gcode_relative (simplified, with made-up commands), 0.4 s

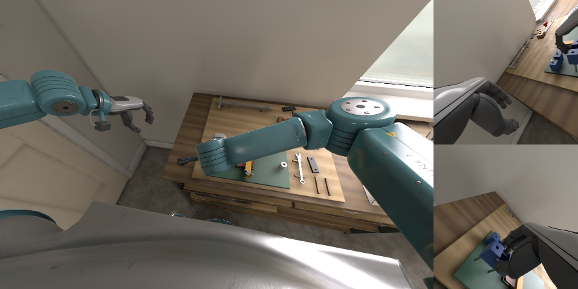R 381 49 115, 1 -5 -100, 100 -1 1, 20, tips 15 28 124, 24 63 125, 7 64 125. L 411 320 199, 0 0 -100, -94 34 0, 33, tips 15 -23 124, 23 -70 126, 7 -71 126. Base. Camera 129 12 589, 53 9 -85, 17 -99 0

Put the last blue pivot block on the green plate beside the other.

T1 G91 G1 X0.2 Y0.4 Z-22.5 A0.0 B0.0 C0.0 S5.2
T2 G91 G1 X0.0 Y0.0 Z0.0 A0.0 B0.0 C0.0 S33.1
